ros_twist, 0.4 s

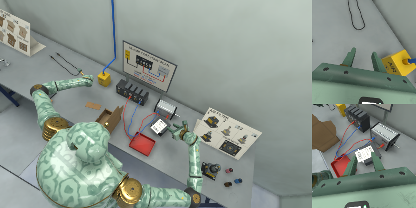R 542 -215 1098, 30 72 -62, 93 -37 2, 42. L 492 591 998, 33 66 -68, 91 -42 2, 48. Base. Camera 5 -252 2064, 53 20 -83, 57 -81 17

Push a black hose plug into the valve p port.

right_twist: {linear: {x: 0.000, y: 0.000, z: 0.000}, angular: {x: 0.00, y: 0.00, z: 0.00}}
right_gripper: {position: 0.042}
left_twist: {linear: {x: 0.000, y: 0.000, z: 0.001}, angular: {x: 0.00, y: 0.00, z: 0.00}}
left_gripper: {position: 0.048}
cmd_vel: {linear: {x: -0.031, y: 0.070}, angular: {z: -0.085}}
